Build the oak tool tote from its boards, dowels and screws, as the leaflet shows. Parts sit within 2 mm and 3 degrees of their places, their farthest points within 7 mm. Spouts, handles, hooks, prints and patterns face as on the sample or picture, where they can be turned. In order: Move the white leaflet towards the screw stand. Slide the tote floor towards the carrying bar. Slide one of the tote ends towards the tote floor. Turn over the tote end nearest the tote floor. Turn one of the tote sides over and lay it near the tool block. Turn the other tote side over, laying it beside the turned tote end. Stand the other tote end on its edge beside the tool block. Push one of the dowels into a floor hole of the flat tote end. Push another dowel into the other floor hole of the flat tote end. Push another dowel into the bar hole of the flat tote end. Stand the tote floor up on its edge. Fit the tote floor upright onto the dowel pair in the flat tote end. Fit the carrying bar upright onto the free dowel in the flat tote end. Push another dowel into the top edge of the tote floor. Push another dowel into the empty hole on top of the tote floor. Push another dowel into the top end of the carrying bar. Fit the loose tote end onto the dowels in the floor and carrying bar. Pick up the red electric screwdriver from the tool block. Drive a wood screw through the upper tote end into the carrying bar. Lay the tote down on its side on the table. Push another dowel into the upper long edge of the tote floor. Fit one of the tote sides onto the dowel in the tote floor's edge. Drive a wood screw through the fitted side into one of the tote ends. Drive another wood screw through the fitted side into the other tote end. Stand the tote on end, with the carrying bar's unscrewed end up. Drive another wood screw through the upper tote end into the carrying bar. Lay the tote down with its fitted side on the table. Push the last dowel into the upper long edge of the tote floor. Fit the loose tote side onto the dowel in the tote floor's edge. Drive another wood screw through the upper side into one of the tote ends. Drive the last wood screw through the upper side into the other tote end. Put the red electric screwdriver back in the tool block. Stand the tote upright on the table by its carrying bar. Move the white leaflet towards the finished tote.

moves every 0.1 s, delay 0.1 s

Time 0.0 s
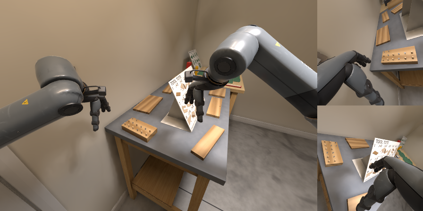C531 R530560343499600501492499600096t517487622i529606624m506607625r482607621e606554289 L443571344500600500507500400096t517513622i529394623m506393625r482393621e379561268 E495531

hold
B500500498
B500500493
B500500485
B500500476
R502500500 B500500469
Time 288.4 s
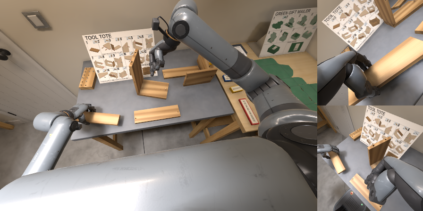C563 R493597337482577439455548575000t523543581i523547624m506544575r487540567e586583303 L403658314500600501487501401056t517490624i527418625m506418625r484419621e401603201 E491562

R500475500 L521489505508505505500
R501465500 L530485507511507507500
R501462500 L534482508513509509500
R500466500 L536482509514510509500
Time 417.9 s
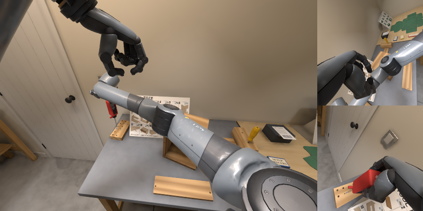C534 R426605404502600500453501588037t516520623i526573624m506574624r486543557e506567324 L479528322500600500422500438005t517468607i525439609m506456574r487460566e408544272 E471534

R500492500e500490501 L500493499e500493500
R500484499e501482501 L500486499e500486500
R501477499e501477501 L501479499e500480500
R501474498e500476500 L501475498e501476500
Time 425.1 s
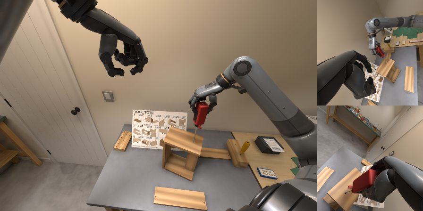C534 R546582359502600503404501526037t517520623i526573624m506574624r486543557e607580289 L479528322500600500422500438005t517468607i525439609m506456574r487460566e408544272 E471534

R500502499
R500500499
hold
hold
R500502499
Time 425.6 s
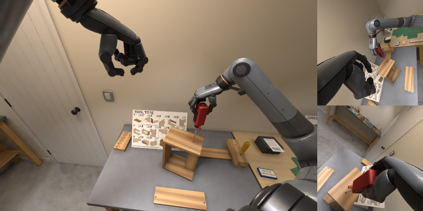C534 R546583359502600503404501526037t517520623i526573624m506574624r486543557e607581289 L479528322500600501422500438005t517468607i525439609m506456574r487460566e408544272 E471534

R500506499
R500508499
R500507499t504542483
R499507499
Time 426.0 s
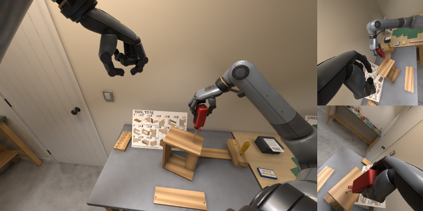C534 R546586359502600503404501526037t517520623i526573624m506574624r486543557e607582288 L479528322500600500422500438005t517468607i525439609m506456574r487460566e408544272 E471534

R499507499
R500508499
R501509501
hold
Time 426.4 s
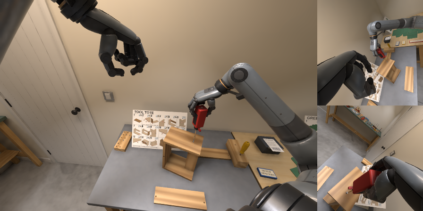C534 R546587359502600504403501526037t513520623i526573624m506574624r486543557e607583288 L479528322500600501422500438005t517468607i525439609m506456574r487460566e409544273 E471534

hold
R502509502t510542484
hold
hold
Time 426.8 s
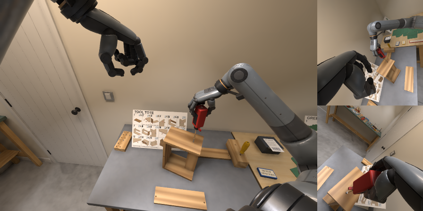C534 R546587359502600504403501526037t512520623i526572624m506574624r486543557e607583288 L479528322500600501422500438005t517468607i525439609m506456574r487460566e409544272 E471534

hold
R501509501t510543483
hold
hold
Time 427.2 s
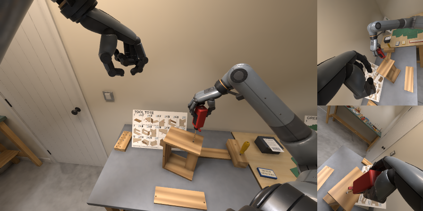C534 R546587359502600504403501526037t514520623i526572624m506574624r486543557e607583288 L479528322500600501422500438005t517468607i525439609m506456574r487460566e409544273 E471534

hold
Rt511543483
R502508501
hold
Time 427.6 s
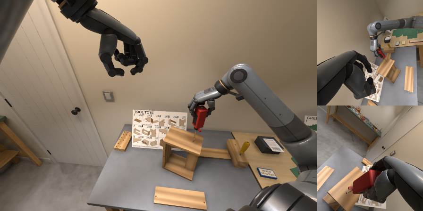C534 R546587359502600504403501526037t515520623i526573624m506574624r486543557e607583288 L479528322500600501422500438005t517468607i525439609m506456574r487460566e409544272 E471534

R501508501
hold
R501509502
hold
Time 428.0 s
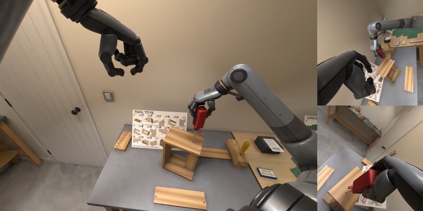C534 R546588359502600503403501526037t517519623i526573624m506573624r486543557e607583288 L479528322500600501422500438005t517468607i525439609m506456574r487460566e409544273 E471534

hold
hold
hold
R501509501
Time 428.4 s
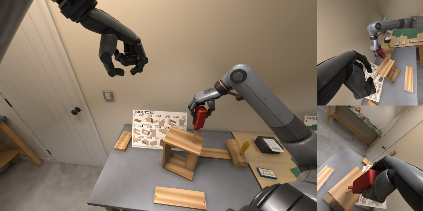C534 R546588359502600503403501526037t517519623i526573624m506573624r486543557e607583288 L479528322500600501422500438005t517468607i525439609m506456574r487460566e409544273 E471534

hold
hold
hold
R501509502
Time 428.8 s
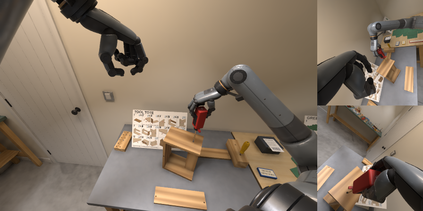C534 R546588359502600504403501526037t516519623i526573624m506573624r486543557e607583288 L479528322500600501422500438005t517468607i525439609m506456574r487460566e409544273 E471534

hold
hold
R502509502
hold
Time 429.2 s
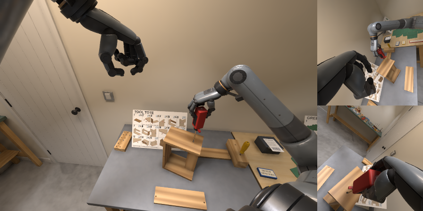C534 R546588359502600504403501525037t516519623i526573624m506573624r486543557e607583288 L479528322500600501422500438005t517468607i525439609m506456574r487460566e409544273 E471534

hold
R501509501
hold
hold
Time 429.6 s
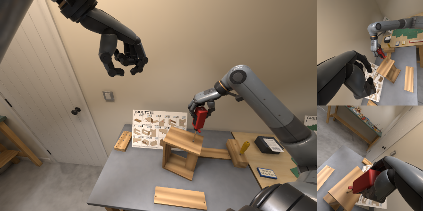C534 R546589359502600504403501525037t516519623i526573624m506573624r486543557e607584287 L479528322500600501422500438005t517468607i525439609m506456574r487460566e409544273 E471534

hold
hold
R501510502
hold
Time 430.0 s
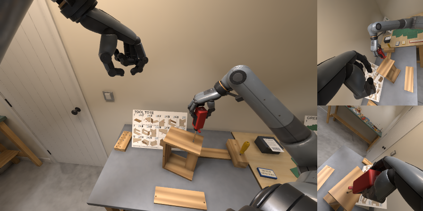C534 R546589359502600504403501525037t516519623i526573624m506573624r486543557e607584287 L479528322500600501422500438005t517468607i525439609m506456574r487460566e409544273 E471534

R502511502t506543483i498476493
R502511502
R502511502499501500500
R502511502
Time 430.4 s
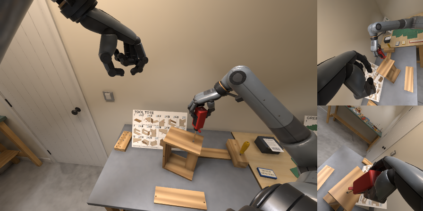C534 R546589359502600504403501525037t511520623i526572624m506574624r486543557e607584287 L479528322500600501422500438005t517468607i525439609m506456574r487460566e409544273 E471534

R502512502
hold
hold
hold
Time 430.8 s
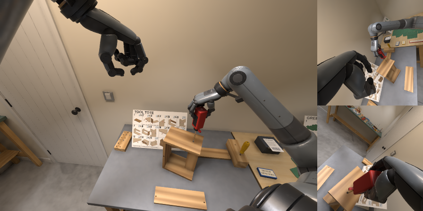C534 R546589359502600504403501525036t511520623i526572624m506574624r486543557e607584287 L479528322500600501422500438005t517468607i525439609m506456574r487460566e409544273 E471534

hold
hold
R502512503
hold
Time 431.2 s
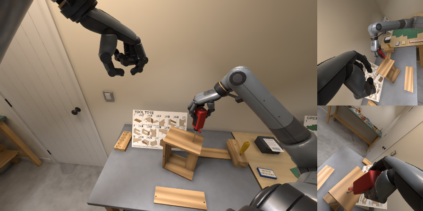C534 R546590359502600504403501525036t511520623i526572624m506574624r486543557e607584287 L479528322500600501422500438005t517468607i525439609m506456574r487460566e409544273 E471534

hold
hold
hold
R501512503
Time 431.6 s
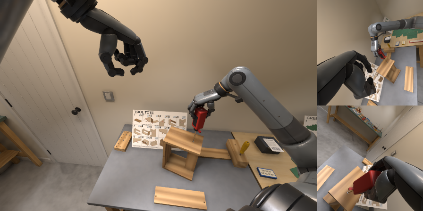C534 R546590359502600504403501525036t511520623i526572624m506574624r486543557e607584287 L479528322500600501422500438005t517468607i525439609m506456574r487460566e409544273 E471534

hold
R502512502
hold
hold
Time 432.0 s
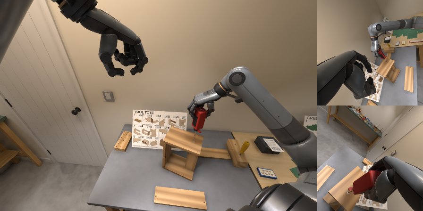C534 R546590359502600504403501525036t511520623i526572624m506574624r486543557e607584287 L479528322500600501422500438005t517468607i525439609m506456574r487460566e409544273 E471534

hold
hold
hold
hold
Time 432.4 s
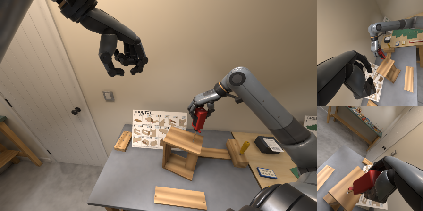C534 R546590359502600504403501525036t511520623i526572624m506574624r486543557e607584287 L479528322500600501422500438005t517468607i525439609m506456574r487460566e409544273 E471534

R501512503
hold
R502512502
hold
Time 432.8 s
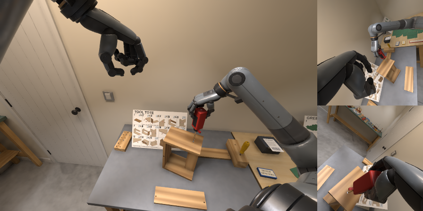C534 R546590359502600504403501525036t511520623i526572624m506574624r486543556e607584287 L479528322500600501422500438005t517468607i525439609m506456574r487460566e409544273 E471534

hold
hold
R502512503
hold
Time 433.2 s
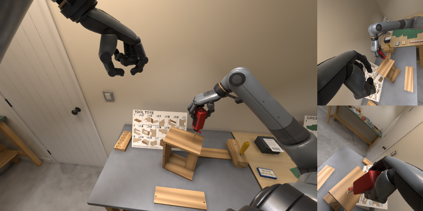C534 R546590359502600504403501525036t510520623i526572624m506574624r486543556e607585287 L479528322500600501422500438005t517468607i525439609m506456574r487460566e409544273 E471534

hold
hold
hold
hold
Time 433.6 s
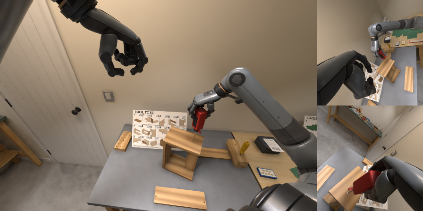C534 R546591359502600504403501525036t510520623i526572624m506573624r486543556e607585287 L479528322500600501422500438005t517468607i525439609m506456574r487460566e409544273 E471534

R501512503
hold
hold
R502512503
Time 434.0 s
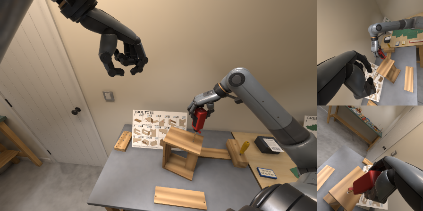C534 R546591359502600504403501525036t510520623i526572624m506573624r486543556e607585287 L479528322500600501422500438005t517468607i525439609m506456574r487460566e409544273 E471534

hold
hold
hold
hold
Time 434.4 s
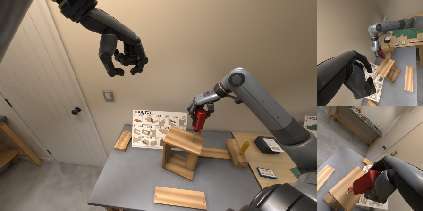C534 R546591359502600504403501525036t510520623i526572624m506573624r486543556e607585287 L479528322500600501422500438005t517468607i525439609m506456574r487460566e409544273 E471534

R502512503
hold
R501513503
hold
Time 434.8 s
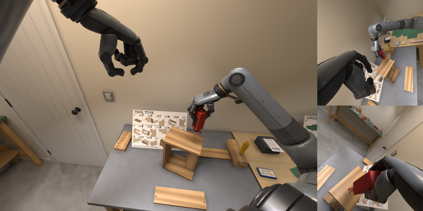C534 R546591359502600504403501524036t510520622i526572624m506573624r486543556e607585287 L479528322500600501422500438005t517468607i525439609m506456574r487460566e409544273 E471534

R502512503
hold
hold
hold
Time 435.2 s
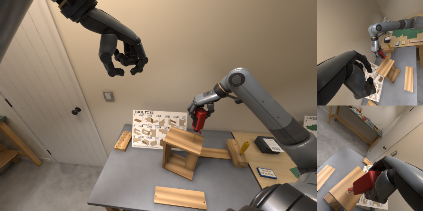C534 R546591359502600504403501524036t510520622i526572624m506573624r486543556e607585287 L479528322500600501422500438005t517468607i525439609m506456574r487460566e409544273 E471534

hold
R501509503
R501505503
R501501503
R501496502
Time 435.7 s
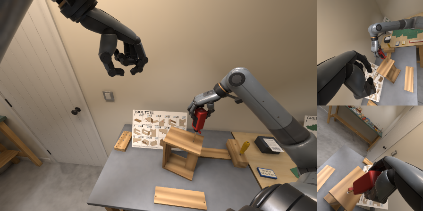C534 R546591359502600503403501525036t510520623i526572624m506573624r486543557e607584287 L479528322500600501422500438005t517468607i525439609m506456574r487460566e409544272 E471534

R501490501
R500485499t508543484
R500488498
hold
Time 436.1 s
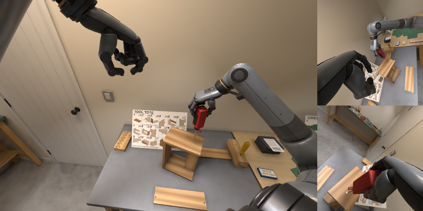C534 R546587359502600503403501526036t513520623i526572624m506573624r486543557e607583287 L479528322500600500422500438005t517468607i525439609m506456574r487460566e408544271 E471534

hold
hold
hold
hold
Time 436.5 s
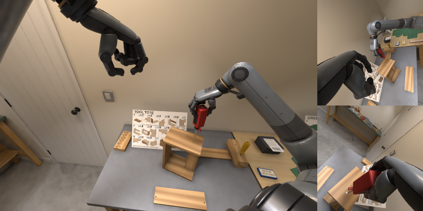C534 R546586359502600503403501526036t512520623i526572624m506573624r486543557e607583287 L479528322500600501422500438005t517468607i525439609m506456574r487460566e408544272 E471534

R499499499t507542484m500479492
hold
R499499499
hold
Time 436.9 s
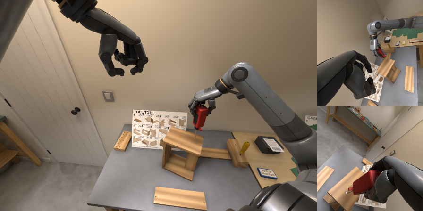C534 R546587359502600503403501526036t511520623i526572624m506573624r486543557e607583287 L479528322500600501422500438005t517468607i525439609m506456574r487460566e408544272 E471534

hold
R500491498500499500500
R500484497501498500500
R499486497
R499494498500500500500
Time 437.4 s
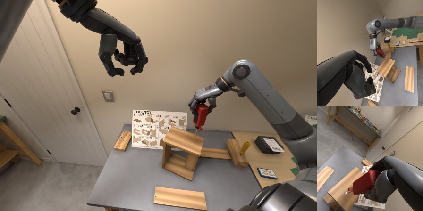C534 R546584358502600503403501525036t510520623i526572624m506573624r486543557e607582288 L479528322500600500422500438005t517468607i525439609m506456574r487460566e408544272 E471534

hold
hold
B500500499
B500500493
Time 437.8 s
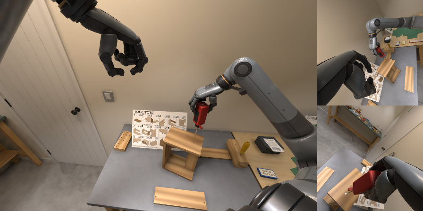C534 R546582358502600503403501525036t510520623i526572624m506573624r486543557e607581289 L479528322500600501422500438005t517468607i525439609m506456574r487460566e408544272 E471534

B500500481
R501499499 B500500466
L502500499 B500500452
R504499499 L504500499 B500500442
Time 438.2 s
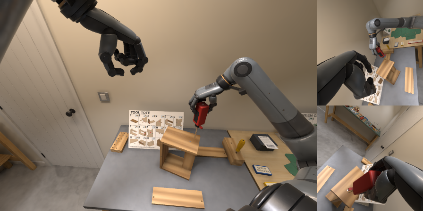C534 R546582358502600503403501525036t510520623i526572624m506573624r486543557e608581289 L479528322500600501422500438005t517468607i525439609m506456574r487460566e409544272 E471534

R504499499 B500500434
L503499499 B500500428
B500500424
R499498498 B500500422
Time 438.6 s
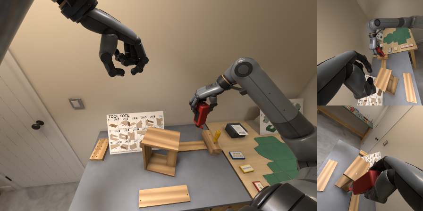C534 R546583358502600503403501525036t510520623i526572624m506573624r486543557e607581288 L479528322500600500422500438005t517468607i525439609m506456574r487460566e408544271 E471534

Rt507542484 L499500498 B500500424
B500500429
B500500436
B500500444
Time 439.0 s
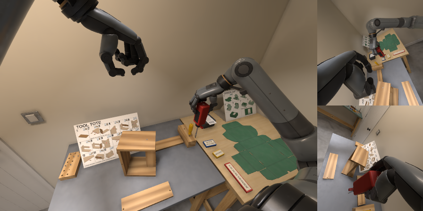C534 R546582358502600503403501525036t509520622i526572624m506573624r486543557e607582288 L479528322500600500422500438005t517468607i525439609m506456574r487460566e408544272 E471534

B500500455
B500500468
R497498499 B500500482
L496500499
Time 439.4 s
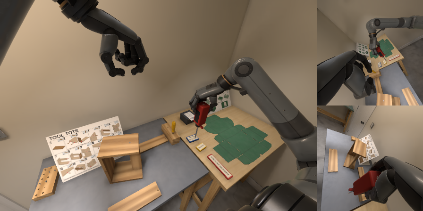C534 R546582358502600503403501525036t509520622i526572624m506573624r486543557e606582288 L479528322499600500422500438005t517468607i525439609m506456574r487460566e408544272 E471534

R496499500 L496500499
hold
hold
hold
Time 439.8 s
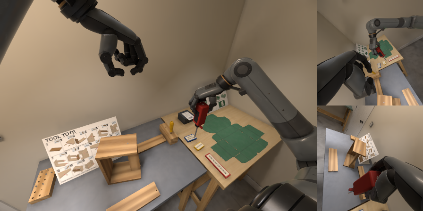C534 R546583358502600503403501525036t509520622i526572624m506573624r486543557e607581289 L479528322500600501422500438005t517468607i525439609m506456574r487460566e409544272 E471534

hold
R501498499
hold
hold
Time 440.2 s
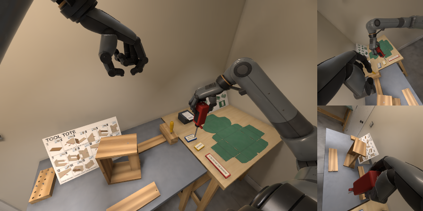C534 R546582358502600503403501525036t509520622i526572624m506573624r486543557e607581289 L479528322500600501422500438005t517468607i525439609m506456574r487460566e408544272 E471534

hold
E506505
Rt510542484m500478491 E527525
E558552
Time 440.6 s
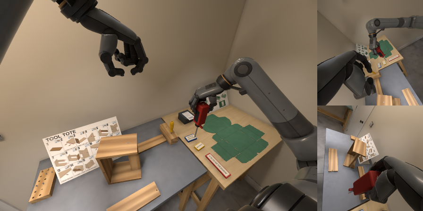C534 R547582358502600503403501525036t509520622i526572624m506573624r486543557e607581288 L479528322500600500421500438005t517468607i525439609m506456574r487460566e409544272 E472534

E584576
E592583
E577569
E547543
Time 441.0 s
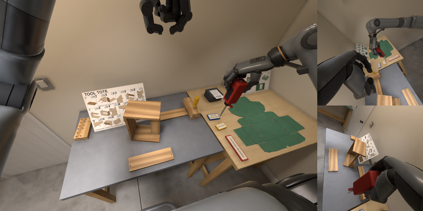C549 R582577341503600503415501552036t510520622i526572624m506573624r486543557e620576257 L507523326500600501407500463005t517468607i525439609m506456574r487460566e425538298 E488549

hold
hold
hold
hold
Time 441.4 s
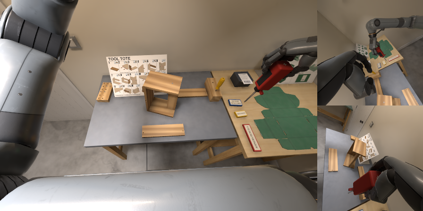C558 R599574327503600502424501565036t510520622i526572624m506573624r486543557e623573238 L523520325500600501402500479005t517468607i525439609m506456574r487460566e437535311 E497558

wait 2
Lt500500501i500499501
Lt499505506i501492508m500500508r500500503
Lt499520515i502476515m500491529r500501519
Lt499535514i503467513m500463545r499479546
Lt501533508i503467504m500441538r496445550
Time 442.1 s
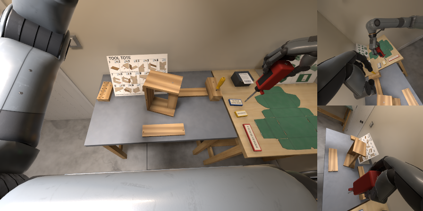C558 R599574327503600502424501565036t510520622i526572624m506573624r486543557e623573238 L523520325500600501402500479017t516475615i526428619m506456587r487461573e437535311 E498558

Lt501524500i502481499m500456519r495440532
Li501491498m500475502r496455507
Lt500506499i500496499m500488499r498482498
Lr499492498
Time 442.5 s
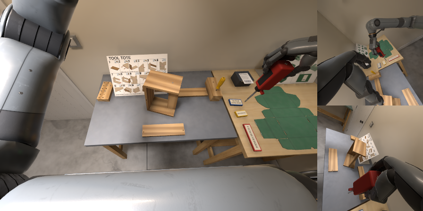C558 R599574327503600502424501565036t510520622i526572624m506573624r486543557e623573238 L523520325500600501402500479095t517510622i529396624m506401625r483401623e437535311 E498558

Lm500496500
L500500500
L502501501500500499500
L506504504501500497500e497502500
